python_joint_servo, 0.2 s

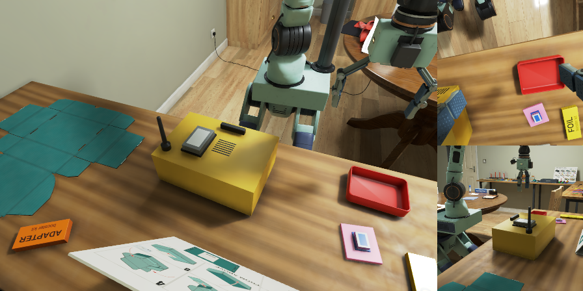R joints -26 5 7 104 -1 71 33, 372 221 195, 0 0 -100, 0 100 0, 138. Torso joints 227. Base. Camera 905 57 545, -66 -25 -71, -32 95 -4
arm.servo_j([-0.454, 0.087, 0.127, 1.820, -0.011, 1.235, 0.584])
arm.gripper.move(0.138)
torso.move(0.227)
base.move(0.000, 0.000, 0.000)

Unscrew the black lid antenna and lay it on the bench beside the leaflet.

arm.servo_j([-0.449, 0.080, 0.104, 1.824, -0.008, 1.238, 0.821])
arm.gripper.move(0.098)
